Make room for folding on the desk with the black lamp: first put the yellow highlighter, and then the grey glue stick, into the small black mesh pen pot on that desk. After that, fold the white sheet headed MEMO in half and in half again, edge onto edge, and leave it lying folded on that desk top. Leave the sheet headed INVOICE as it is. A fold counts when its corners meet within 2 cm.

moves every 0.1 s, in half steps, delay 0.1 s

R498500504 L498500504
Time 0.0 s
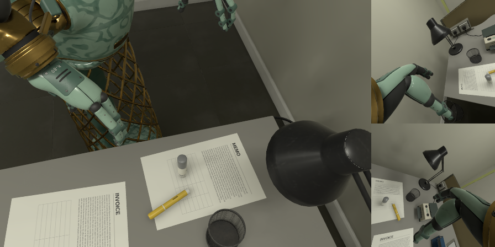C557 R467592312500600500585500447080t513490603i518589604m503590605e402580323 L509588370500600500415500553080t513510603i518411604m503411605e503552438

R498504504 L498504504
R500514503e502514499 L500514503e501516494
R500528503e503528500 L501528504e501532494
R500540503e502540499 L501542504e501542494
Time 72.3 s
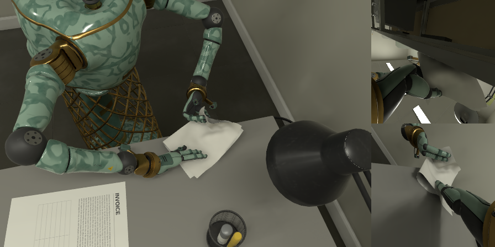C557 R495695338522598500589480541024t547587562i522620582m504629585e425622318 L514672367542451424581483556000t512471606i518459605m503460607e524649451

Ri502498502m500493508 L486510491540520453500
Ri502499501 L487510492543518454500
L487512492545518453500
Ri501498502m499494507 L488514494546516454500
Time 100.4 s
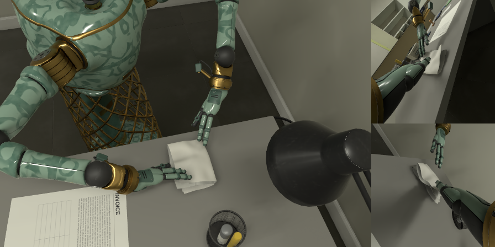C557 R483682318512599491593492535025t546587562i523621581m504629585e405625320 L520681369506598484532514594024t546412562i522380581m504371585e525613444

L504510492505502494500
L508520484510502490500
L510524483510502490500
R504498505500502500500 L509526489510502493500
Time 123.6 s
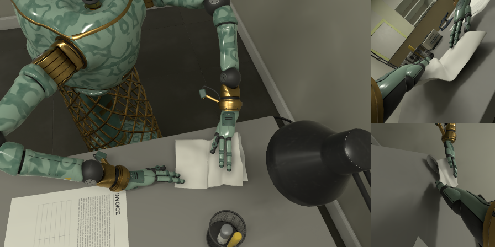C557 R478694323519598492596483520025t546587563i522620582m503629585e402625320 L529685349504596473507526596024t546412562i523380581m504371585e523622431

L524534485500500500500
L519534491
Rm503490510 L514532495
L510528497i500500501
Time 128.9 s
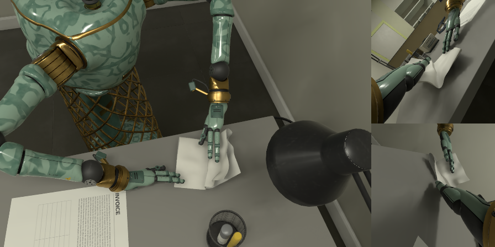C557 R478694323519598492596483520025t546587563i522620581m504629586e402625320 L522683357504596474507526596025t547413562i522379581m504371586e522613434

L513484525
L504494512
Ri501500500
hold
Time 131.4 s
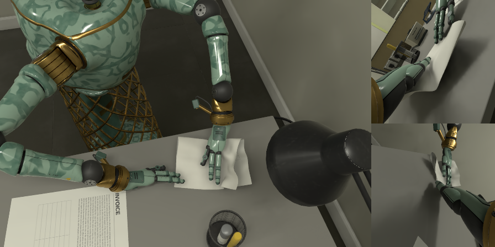C557 R478694323519598493596483520025t546587563i522621581m504629585e403625320 L525692347512599491514507599026t547413562i523379580m504370584e515621418

L500502503m498501501
hold
Li500501501
hold
L507502502i500501501m498500500
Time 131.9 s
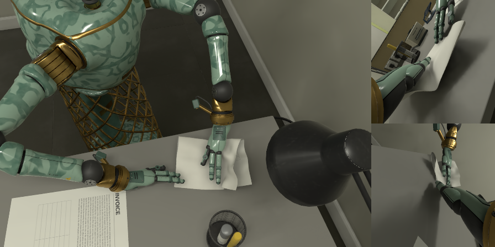C557 R478694323519598493596483520025t546587563i522621581m504629585e403625320 L525692347512599491514508599025t547413562i522379581m504370585e515621418

L520500500
L530500500502498499500i500501501m499500499
L532500499m499501499
L533500501m499501499
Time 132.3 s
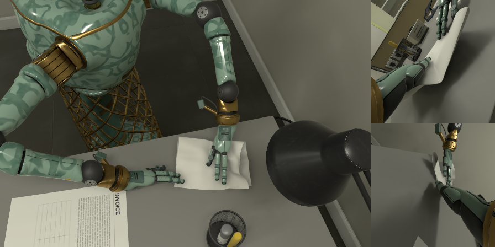C557 R478694323519598493596483520025t546587563i522621581m504629585e403625320 L529692347513599491514507599025t547413562i523380581m504370585e516623419

L534502502m499500498
L533502501m499500497
L530502500m499499496
Rm502488512 L521502502i500499500m499499495
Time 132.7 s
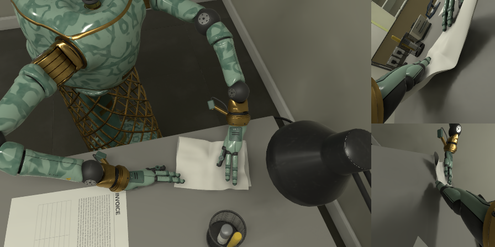C557 R478694323519598493596483520025t546587563i522621581m504629585e403625320 L536692346513599491514507599025t547413562i523380582m503371585e516629419

Lm500500499
Lm501500502
L500500503m501498500
Rm502487511 Li499500499m501500502
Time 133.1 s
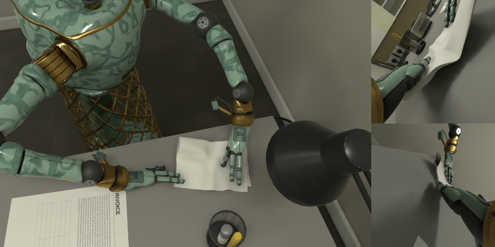C557 R478694323519598493596482520025t546587563i522621581m504629586e403625320 L538692346513599491513507599026t547413562i523379581m503370583e515632418

Lm500502503
Li499501500
Li499502502
L496500505i500501501
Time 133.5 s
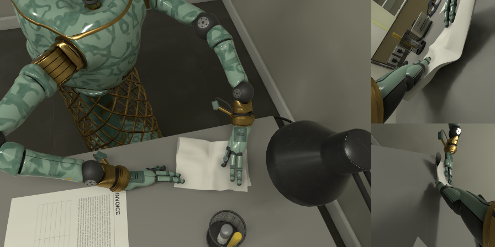C557 R478694323519598493596483520025t546587563i522621581m504629585e403625320 L539692346513599491513507599025t547413562i522379580m504370584e515632418

Lm500502502
Lm500502503
Ri501500500m502487512 Li501500501
Lm500503503
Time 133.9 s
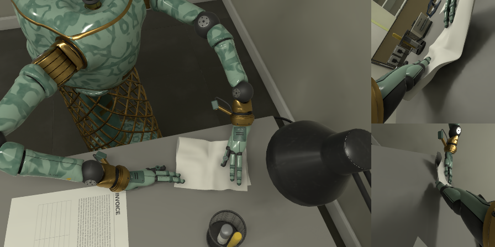C557 R478694323519598493596483520025t546587563i522621581m504629585e403625320 L539692346513599491513507599025t547413562i522380581m504370584e516631418

Lm500502501
L500504503m500502502
L500508503m500503503
R496498501i500499501 L500510503
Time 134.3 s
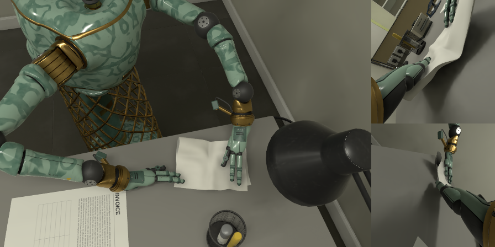C557 R478694323519598493596483520025t546587563i523621581m504629585e403625320 L539692346513599491513508599026t547413562i523379581m504370584e516631418

R503484500 Li499501501
R519480499m502489511
R542488497m501493507 Li499502502m499505506
R559496496m500497503 Li499503502
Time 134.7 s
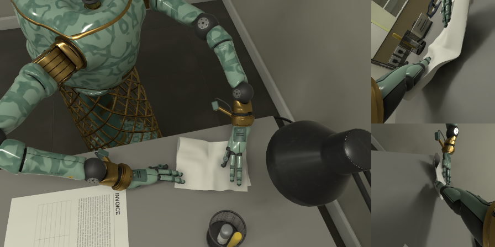C557 R481691322517598492597485520020t546587563i523620582m506620594e405622320 L539693346513599490514509599026t547413562i523378580m503369583e515633418

R566498499m499498502 Li500503503m500506507
R560502501i500501499m499499501
R546508501m499501499
R527514503m500502498 Lm500507508
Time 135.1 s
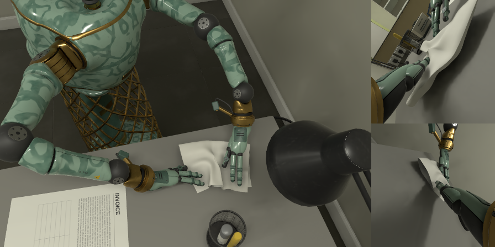C557 R494691322516598493597485520021t546587563i523620581m504621594e420618318 L539693346513599489513509599025t546412562i522379580m504370584e516633418

R512522503m500502498 Li500503503
R504522502m500503497 L500496510m500507508
Rm501502497 L506478518t502501500
Ri500499501 L513460528t503501500i501500501
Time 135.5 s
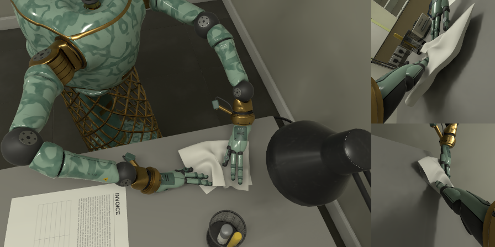C557 R497694322518598493597484520026t546587563i523622579m503629586e424621318 L539691347513599490513508599022t545412562i522381583m503373588e516632419

Ri500498503m501499501 L517448537500500500500t501501500i500499500m500499499
Ri499497503 L520452555495498504500i500498498m500496495
R495502504498500504500m502497504 L523466575489496505500t499500500m500495495
Ri499497503 L525480586488494507500
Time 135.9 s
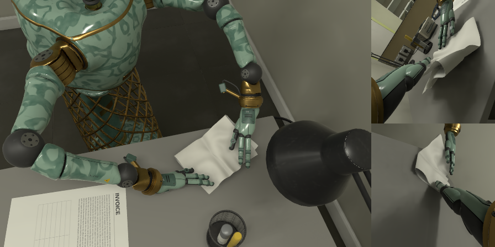C557 R497694321517598493597484520026t546587563i523622580m503630584e424622317 L544682356511599488512510599023t547413562i522380582m503374588e521622428

L528490589486494508500
Ri500497503m502497504 L523510575489496505500m500499499
L516538553495498504500m500499498
Rm502496504 L509550533
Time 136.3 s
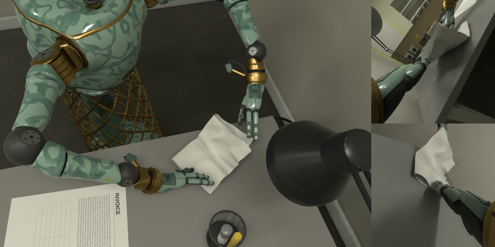C557 R497694322517598493597485520026t546587563i522621581m503630584e424621318 L550682373508598479508520598025t546413562i522380581m503371586e527622448

Ri500498503 L504546519
Rm501496504 L503532510m500499498
Rm501496505 L499514506m500499498
hold
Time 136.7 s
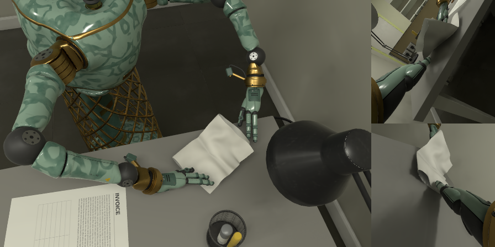C557 R497694322517598493597484520025t546587563i523621581m504630585e424621318 L551690376507598479507520598024t546413562i522380581m503373588e528629450

Ri499497503
Rm501495505 L498500501
hold
R494506502
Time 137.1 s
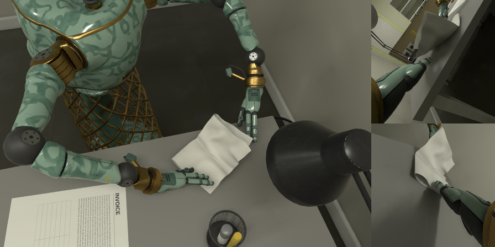C557 R498694322518598493597484521025t546587563i522620581m504629585e424621318 L551691376507598479507520598024t546413562i522380581m503373589e528629451

L497500500
hold
hold
hold
R495484504i500498503
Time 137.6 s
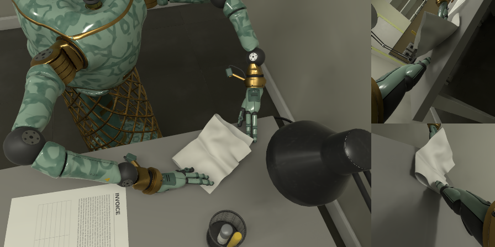C557 R497694322518598493597484521025t546587563i522620581m503629585e424621318 L551691376507598480507520598024t546413562i522380581m503373589e528629450

R498466507500498503500m502495505e535434517
R502456506500494503500i500500501m501499502e578392542
R504450499498492501500i500501498m499503497e583396556
R513462498497484500500
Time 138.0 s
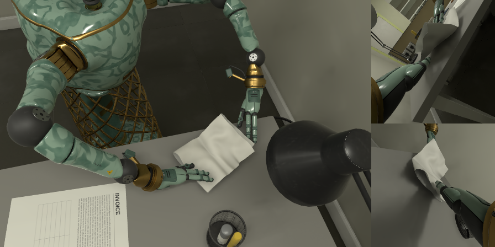C557 R498686322517598493596485523023t546587563i522619583m505626589e431608321 L551691376507598480508520598024t546413562i522380581m503373589e528629450

R520484500498474501500i500502498m499502497
R526496501500466503500
R528498502500464500500
R528498502500466500500
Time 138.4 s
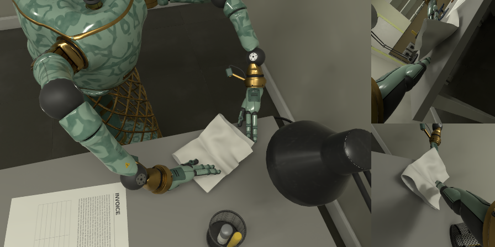C557 R503683321517598496589486543025t546587563i522620582m504628586e445601330 L551691376507598480507520598024t546413562i522380581m503373589e528629450

R527498500500466500500i500502498
R526498501500468500500
R524498502499470498500
R518500501499476498500
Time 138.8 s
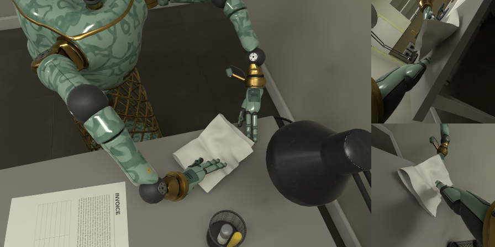C557 R510682321517599501576486564025t546587563i522622580m504629586e455607333 L551691376507598480507520598024t546413562i522380581m503373589e528629451

R511500502500484500500i500499501
R504498502500492500500
hold
hold
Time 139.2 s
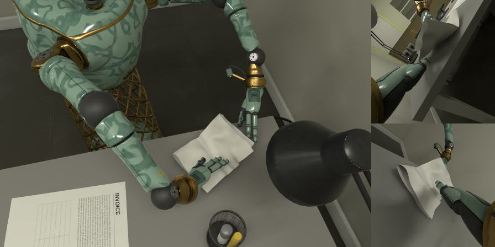C557 R512682321517599502568487572025t546587563i522621581m504629586e458613333 L551691376507598480507520598024t546413562i522380581m503373588e528629451

hold
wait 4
R494520505500504500500
R492540506500508500500 L494500502500498500500
R494542505500508500500 L478502511500490500500
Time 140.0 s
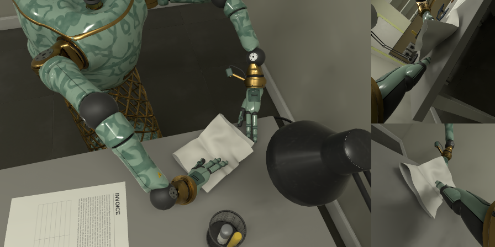C557 R512685321517599502570486570025t546587563i522621581m504629586e458613333 L551691376507598480507520598024t546413562i522380581m503373588e528629451

R496536505 L460504520502480499500
R498530507499502498500 L443506527503474498500
R498526507 L436506527504472499500
R498516504 L439504508503478500500
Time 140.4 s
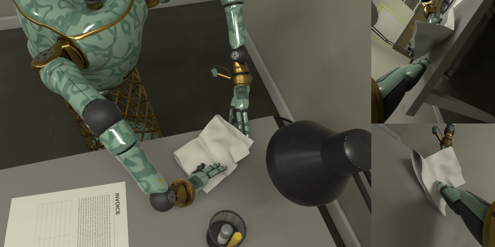C557 R512693322517598502572486568025t546587563i522621581m504629585e459618332 L542692380511598482492519598024t546413562i522380581m503373588e527619452

R498508501500500500500i500499501 L444498484503486500500
R498504501 L454484467
Ri500498503m500498503 L465470459502498499500
Ri500497503m500497504 L473458456
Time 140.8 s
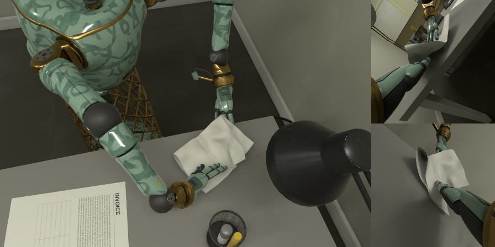C557 R512694322518598502572485568027t546587563i522622579m504631583e459620332 L531690376512598485483517597024t546413562i522380581m503373588e523608440

Ri500497504m500496505 L475454456
Ri501496504 L473460453
Rm500495506 L469472448
L468486449m500498497
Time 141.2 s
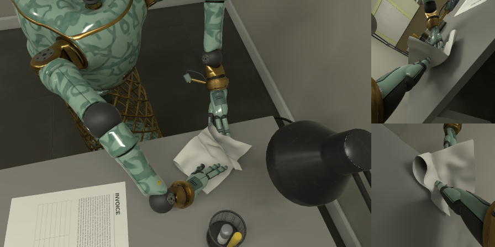C557 R512694322519598503572485568026t546587563i522621581m504631583e459620332 L525681366513598486483517597024t546413562i522380581m503373588e515600430

Ri501497503m500495506 L467498455
Rm500494506 L469504461
Rm500494507 L475508469
Ri501497503 L485506483i501500500m500498497
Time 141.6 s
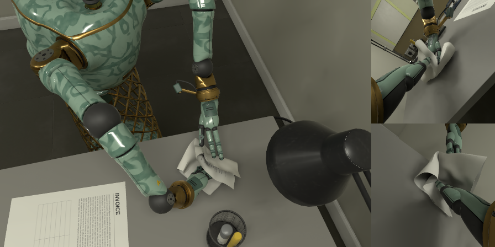C557 R512694322519598503572484568025t546587563i522620581m504630584e459620332 L519681356513598486483517597024t546413562i522380581m503373588e507599421

Rm500494507
L498500501
Rm499493507
Rt501500500 Lt501500500
Ri502498503 L494500509
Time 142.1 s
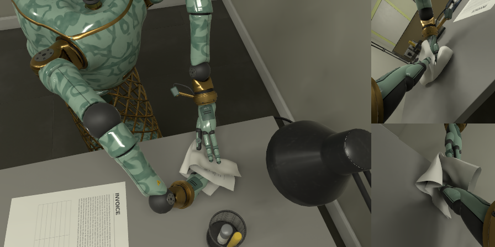C557 R512694322519598503572484568025t546587563i522620582m504629585e459620332 L517681355513598485483517597024t546413562i522380581m503373589e506600418

L487500519
L480498527
Rm499493507 L477500529
L478500528
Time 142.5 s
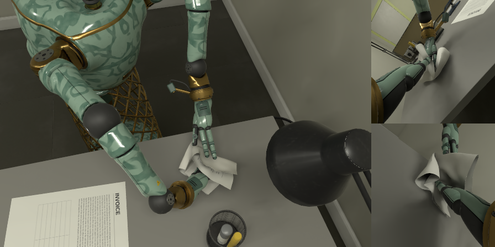C557 R512694322519598503572484568025t547587563i522620582m504629585e459620332 L514681359513598485483517597024t547413562i522379581m503373589e506598419

Ri501498502 L482500526
L487500519
Ri502499501 L493500510
hold
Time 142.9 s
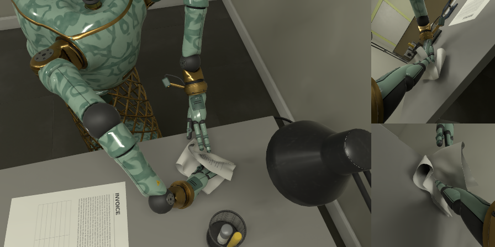C557 R512694322519598503572484568025t547587563i522620582m504629586e459620332 L511681363513598485483517597024t547413562i522379581m503373589e505596421

hold
Li501500501
Ri501499501m499493507
Li500500501
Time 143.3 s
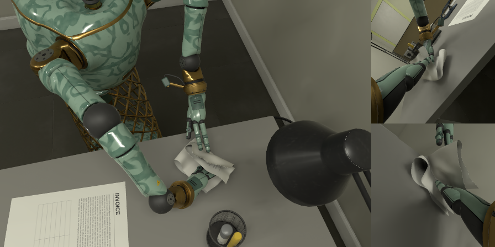C557 R512694322519598503572484568025t547587563i523620582m504629585e459620332 L511681363513598485483517597024t547413562i523379581m503373589e505596421

hold
L501502502
hold
Rm499494507 L500500503i500500499
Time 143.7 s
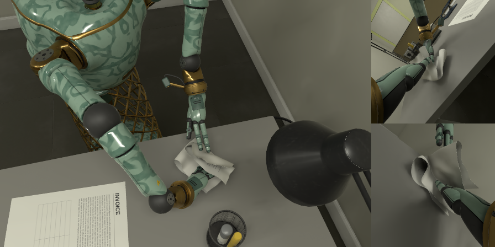C557 R512694322519598503572484568025t547587563i523620582m504629586e459620332 L511681363513598485483517597023t547413562i522380582m503373589e505596421

hold
L500500503
Li500500499
Rm499493507 Li500501500
hold
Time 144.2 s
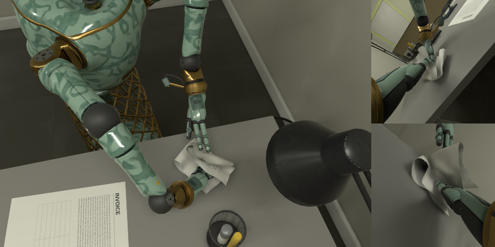C557 R512694322519598503572484568025t547587563i523620581m503629586e459620332 L511681363513598485483517597023t547413562i522382585m503373589e505596421

Li501497496
hold
hold
hold
L486506508509500499500i500497496
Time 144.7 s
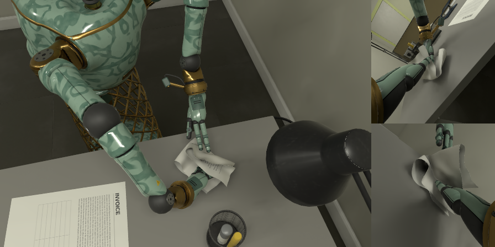C557 R512694322519598503572484568025t547587563i523620582m503629586e459620332 L511681363513598485483517597022t547413562i522382585m503373589e505596421

L472514513518498497500
L471522514515498497500
Ri501499500 L475530513509500499500i501500499
L482534513i502500499e505524484
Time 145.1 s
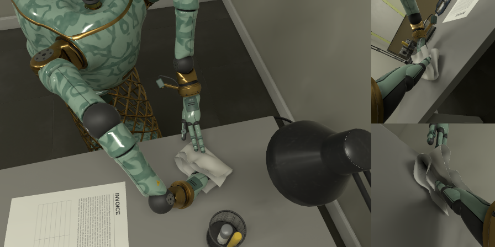C557 R512694322519598503571484568025t547587563i523620582m503629585e459620332 L507684365515599494482509598023t547413562i520381583m503373589e498594416

L487536512i503500498e521532492
Ri500500501m500493507 L491536509i503500498m501497496e526534496
Ri500499502 L496530505i503499497e525532497
Ri500500501 L498522504503500500500i503499497m502498497e515522497
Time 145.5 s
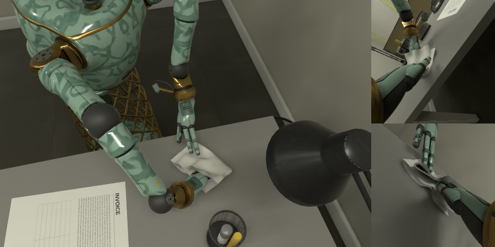C557 R512694322519598503571484568025t547587563i523620581m503629585e459620332 L504691367515599495482508598024t547413562i521381583m503371585e501600414

L500514503i504499496m502499498
Li504499496m502500499
Ri499500500 Li504500496m502501500
Lm502502500
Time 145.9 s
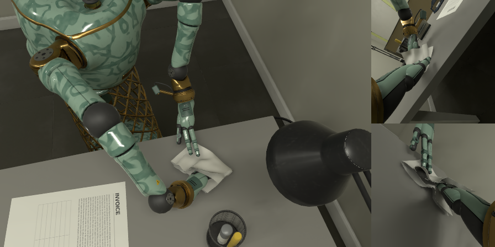C557 R512694322519598503572484568025t547587563i523621582m503629585e459621332 L504693367516599493481509598027t547413562i523378578m503368581e504603414

Li501501500
Li498501503m503503502
Ri500499501 Li498501504m503506505
Li497502505m503508508
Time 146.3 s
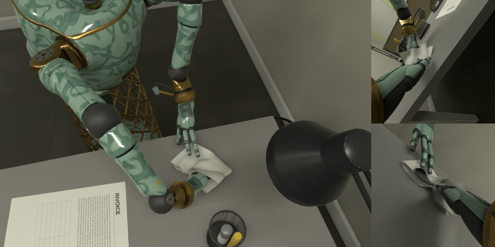C557 R512694322519598503571484568025t547587563i523621581m503629585e459621332 L504693367515599494482508598028t547413562i525378576m503367578e504603414

Rm501492508 Lm503509509
R491498494 Li497503505m502506508
R480488483 Li497503505m502506509
R466486468 Li497504505m502506509
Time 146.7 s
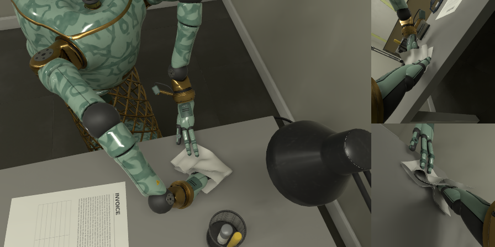C557 R511693321519598503572484568024t547587563i522620582m503628586e459620332 L504693367515599494482509598027t547413562i524378579m504369580e504603414

R454490454e475502479 Li497504505m502507509
R448494449i500500499m500499501e469510475 Li497504505m502507509
R448496449m500502499e472516478 Li497504505m502508509
R449494451i500501499m500505495e472520478 Li497504504m502508510
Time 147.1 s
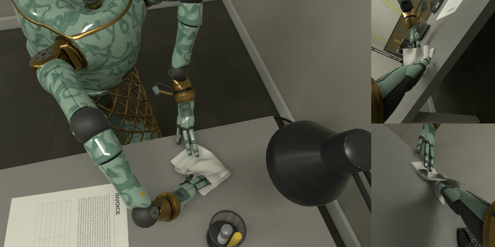C557 R502691312518598502572485568021t547587563i522620582m504622592e453620327 L504693367516599493482509598027t547413562i523378580m504369582e504602414

R450492452m500505495 Li497502503m502509510
R460470470497508502500m500504496
R476440495494518505500
R489424518490524507500 Lm503509509
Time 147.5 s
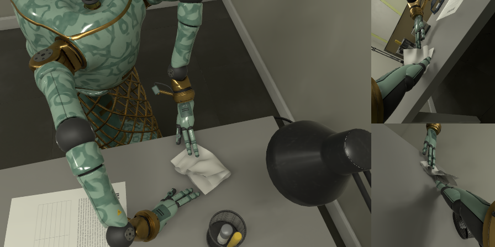C557 R492688302517598501573486566025t547587563i523621581m504628587e447619324 L504692366516598493482510598025t547413562i522380582m503370584e504602415

R496424535489528508500m500501498 Li498501501
R509444553490528507500 Lm503510510
R522470571492526506500 Li498501500
R522486568494520505500m500501498 Li498501500
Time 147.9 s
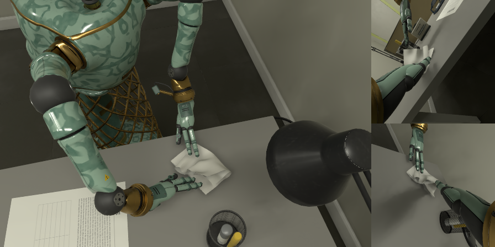C557 R491673308512599490586495551025t547587563i523621581m504628587e444596332 L504692367516598493482510598025t547413562i522380582m503370584e504603415

R518492551496516505500m500501499e504474529 Li498502500m503511511
R511496532498510504500m500502497
Li498500498
Li499501499
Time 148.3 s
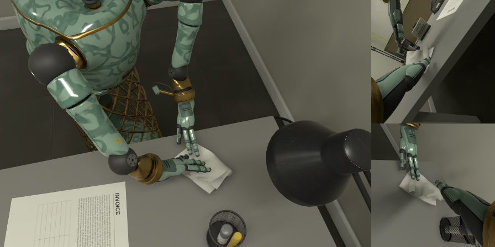C557 R495671319506599485592500540024t547587563i523621581m504628587e444589339 L504692367516598493482510598025t547413562i521380581m504370584e504603415

Li500501500m503512512
Li501500501
R500500503m500502497 Li502498500
Li502499501m502513512
